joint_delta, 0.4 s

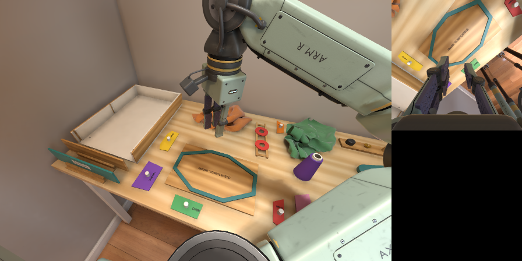R joints 52 111 -51 118 -50 109 -53, 526 82 242, 0 1 -100, -72 -69 0, 27. Torso joints 555. Base. Camera 233 28 508, 68 25 -69, 34 -94 0

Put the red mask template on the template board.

R652494481481473508474500 T502 B500500500
